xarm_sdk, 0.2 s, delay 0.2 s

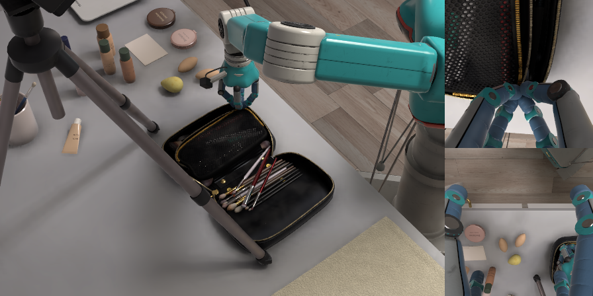R 477 -77 248, 0 0 -100, 0 100 0, 126, tips 0 -73 123, 72 0 123, 0 72 123, -72 0 123. L 488 155 50, 0 7 -100, 100 4 0, 5, tips 0 11 122, 4 0 123, 0 -8 123, -7 0 122. Camera 261 1191 1175, 16 -62 -77, -98 -20 -5
right.set_servo_cartesian([476.6, -76.8, 247.8, 180.0, -0.1, -179.9])
right.set_gripper_position(850)
right.move_thumb(0.0, -72.5, 123.2)
right.move_index(72.4, 0.0, 123.3)
right.move_middle(0.0, 72.4, 123.3)
right.move_ring(-72.4, 0.0, 123.3)
left.set_servo_cartesian([487.7, 154.8, 50.1, 179.7, -4.2, 92.6])
left.set_gripper_position(36)
left.move_thumb(0.0, 11.1, 121.9)
left.move_index(4.1, 0.0, 122.7)
left.move_middle(0.0, -7.7, 123.2)
left.move_ring(-6.8, 0.0, 122.2)

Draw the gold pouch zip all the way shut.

right.set_servo_cartesian([477.0, -76.9, 247.5, 180.0, -0.1, -179.9])
left.set_servo_cartesian([479.6, 152.3, 46.6, 179.9, -4.1, 74.9])
left.set_gripper_position(0)
left.move_thumb(0.0, 7.1, 119.8)
left.move_index(-5.7, 0.0, 116.9)
left.move_middle(0.0, 2.6, 117.9)
left.move_ring(1.6, 0.0, 117.8)
